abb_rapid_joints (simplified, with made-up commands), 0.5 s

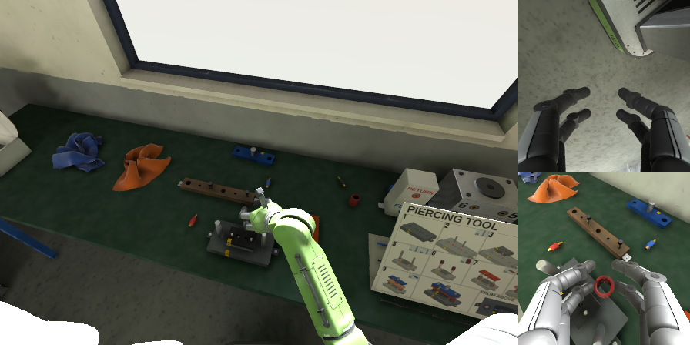R joints -24 -26 39 97 29 -77 102, 504 20 977, 60 39 -70, 54 -84 0, 23, tips 19 -19 147, 18 20 147, -18 22 147, -18 -21 147. L joints 99 -16 14 47 141 53 137, -23 365 574, -31 -1 -95, -60 -78 20, 39, tips 18 28 147, 18 -28 146, -18 -28 146, -18 28 147. Torso joints 800. Base. Head 0 50. Camera 108 1 1643, 64 0 -77, 0 -100 0
T_ROB_R: MoveAbsJ [-23.6,-26.3,39.4,97.3,28.9,-76.7,102.3], v10, fine, tool0;
T_ROB_R: g_MoveTo 22.8;
T_ROB_R: Set_thumb [18.6,-19.2,146.9];
T_ROB_R: Set_index [18.4,19.6,146.8];
T_ROB_R: Set_middle [-18.4,21.6,146.9];
T_ROB_R: Set_ring [-18.4,-21.3,147.0];
T_ROB_L: MoveAbsJ [98.6,-16.3,13.8,47.2,140.5,52.7,136.7], v10, fine, tool0;
T_ROB_L: g_MoveTo 39.4;
T_ROB_L: Set_thumb [18.4,27.8,146.8];
T_ROB_L: Set_index [18.4,-27.5,146.3];
T_ROB_L: Set_middle [-18.4,-27.5,146.3];
T_ROB_L: Set_ring [-18.4,28.1,146.6];
Set_torso [800.2];
Set_base [0.0,0.0,0.0];
Set_head [0.1,50.0];

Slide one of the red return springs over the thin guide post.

T_ROB_R: MoveAbsJ [-21.2,-36.3,46.3,108.5,37.9,-87.8,101.3], v150, fine, tool0;
T_ROB_R: g_MoveTo 23.0;
T_ROB_R: Set_thumb [18.6,-19.7,147.3];
T_ROB_R: Set_index [18.4,20.1,146.8];
T_ROB_R: Set_middle [-18.4,10.5,143.9];
T_ROB_R: Set_ring [-18.4,-10.3,143.0];
T_ROB_L: g_MoveTo 39.9;
T_ROB_L: Set_thumb [18.4,28.0,146.9];
T_ROB_L: Set_index [18.4,-27.8,146.7];
T_ROB_L: Set_middle [-18.4,-27.8,146.7];
T_ROB_L: Set_ring [-18.4,28.2,146.2];
